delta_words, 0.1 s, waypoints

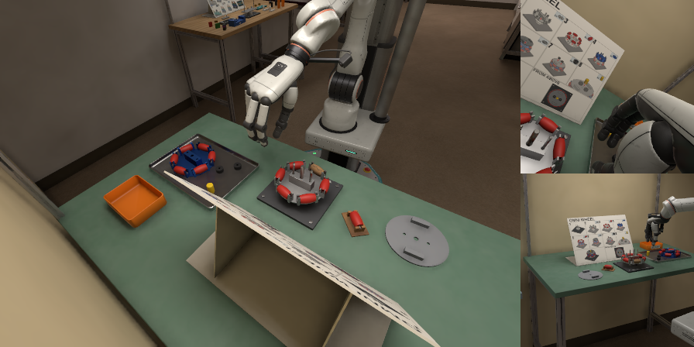R 4 403 551, -15 98 -11, -76 -18 -63, 33, tips 21 39 176, 34 94 178, 9 93 178, -14 57 94, -31 55 84. Camera 555, -4 71 71, 100 5 0

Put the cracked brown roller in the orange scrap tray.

R right 30 down 1 near 8 tipaway 1 ccw 1 tipright 1 open 1t500499500r500500500l501501500
